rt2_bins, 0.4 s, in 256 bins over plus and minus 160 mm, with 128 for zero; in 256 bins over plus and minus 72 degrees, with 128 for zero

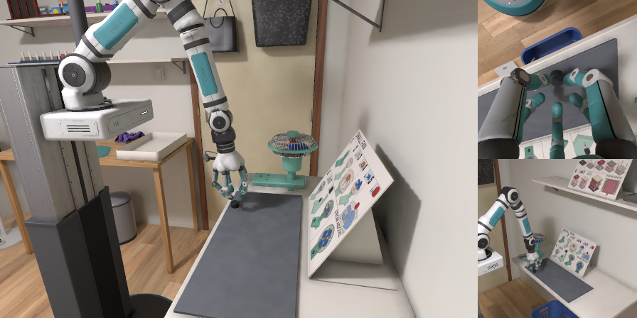R 501 46 965, 12 1 -99, 98 16 12, 42, tips 0 -29 147, 27 -9 146, 17 23 146, -17 24 147, -28 -9 147. Base. Camera 683 -852 1405, -17 93 -33, 99 16 -3

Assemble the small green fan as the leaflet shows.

0 128 128 124 128 128 128 188 128 128 128 128 128 128 128 128 128 128 128 128 128 128 128 128 128 128
